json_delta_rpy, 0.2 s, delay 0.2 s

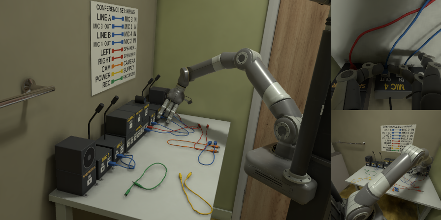R 808 53 37, 26 27 -93, -65 76 4, 9, tips 0 -17 157, 30 94 176, 0 15 160, -30 95 176. Camera -430 1059 574, 74 -60 -30, -61 -79 7

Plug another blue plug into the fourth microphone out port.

{"arm": {"position": {"x": -2.6, "y": -3.2, "z": 0.3}, "grip": 0.00, "thumb": {"thumb_x": 0.0, "thumb_y": -15.9, "thumb_z": 8.9}, "middle": {"middle_x": 0.0, "middle_y": 25.1, "middle_z": 17.0}}}
